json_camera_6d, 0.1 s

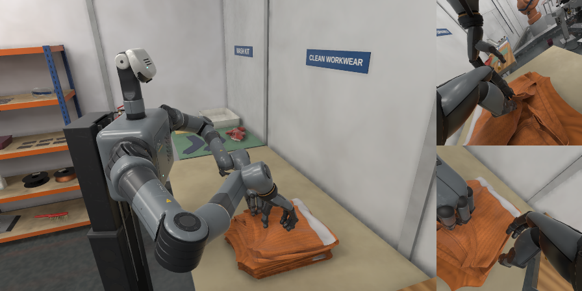R 193 264 907, -10 94 33, 96 0 29, 50, tips 17 14 124, 27 80 124, 6 80 124, -16 80 121. L 139 256 1033, 14 98 16, -35 -10 93, 2, tips 17 -30 124, 24 -49 124, 6 -48 125, -13 -48 121. Base. Camera 791, -6 -92 -38
{"right": {"position": [0.193, 0.264, 0.907], "rotation": [-0.272, -0.341, 0.900, 0.957, -0.002, 0.289], "gripper": 0.050, "thumb": [0.017, 0.014, 0.124], "index": [0.027, 0.080, 0.124], "middle": [0.006, 0.080, 0.124], "ring": [-0.016, 0.080, 0.121]}, "left": {"position": [0.139, 0.256, 1.033], "rotation": [-0.925, 0.187, -0.332, -0.354, -0.099, 0.930], "gripper": 0.002, "thumb": [0.017, -0.030, 0.124], "index": [0.024, -0.049, 0.124], "middle": [0.006, -0.048, 0.125], "ring": [-0.013, -0.048, 0.121]}, "base": [0.000, 0.000, 0.000]}

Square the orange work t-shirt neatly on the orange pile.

{"right": {"position": [0.193, 0.264, 0.907], "rotation": [-0.272, -0.341, 0.900, 0.957, -0.002, 0.289], "gripper": 0.050, "thumb": [0.017, 0.013, 0.123], "index": [0.026, 0.080, 0.125], "middle": [0.006, 0.080, 0.124], "ring": [-0.016, 0.080, 0.121]}, "left": {"position": [0.139, 0.263, 1.029], "rotation": [-0.924, 0.186, -0.333, -0.358, -0.123, 0.926], "gripper": 0.000, "thumb": [0.018, -0.043, 0.121], "index": [0.023, -0.042, 0.121], "middle": [0.006, -0.044, 0.123], "ring": [-0.013, -0.048, 0.121]}, "base": [0.000, 0.000, 0.000]}
